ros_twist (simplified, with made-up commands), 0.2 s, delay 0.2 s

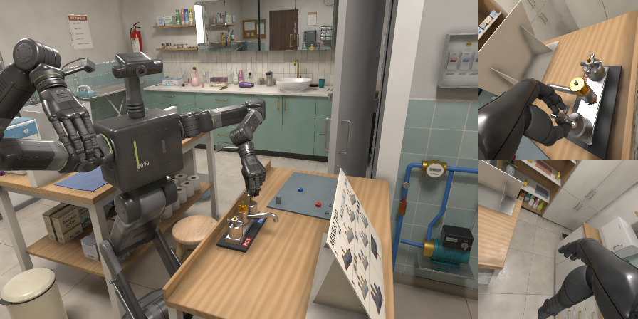R 368 -342 465, 0 0 -100, 100 0 0, 96, tips 15 -12 123, 21 106 124, 4 106 125, -13 107 122, -28 104 102. L 377 213 129, 5 -2 -100, -91 40 -5, 23, tips 15 -25 124, 23 -64 125, 7 -63 125, -10 -42 56, -22 -41 51. Base. Camera 1116 -592 703, -65 66 -37, 72 69 -4

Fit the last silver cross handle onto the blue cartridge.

right_twist: {linear: {x: -0.002, y: 0.000, z: 0.001}, angular: {x: 0.00, y: 0.00, z: 0.00}}
right_gripper: {position: 0.096}
right_thumb: {thumb_x: 0.000, thumb_y: 0.000, thumb_z: 0.000}
right_index: {index_x: 0.000, index_y: 0.000, index_z: 0.000}
right_middle: {middle_x: 0.000, middle_y: 0.000, middle_z: 0.000}
right_ring: {ring_x: 0.000, ring_y: 0.000, ring_z: 0.000}
right_little: {little_x: 0.000, little_y: 0.000, little_z: 0.000}
left_twist: {linear: {x: -0.001, y: 0.002, z: -0.032}, angular: {x: 0.00, y: 0.00, z: 0.00}}
left_gripper: {position: 0.009}
left_thumb: {thumb_x: 0.000, thumb_y: 0.000, thumb_z: 0.000}
left_index: {index_x: 0.000, index_y: 0.000, index_z: 0.000}
left_middle: {middle_x: 0.000, middle_y: 0.000, middle_z: 0.000}
left_ring: {ring_x: 0.000, ring_y: 0.000, ring_z: 0.000}
left_little: {little_x: 0.000, little_y: 0.000, little_z: 0.000}
cmd_vel: {linear: {x: 0.000, y: 0.000}, angular: {z: 0.00}}
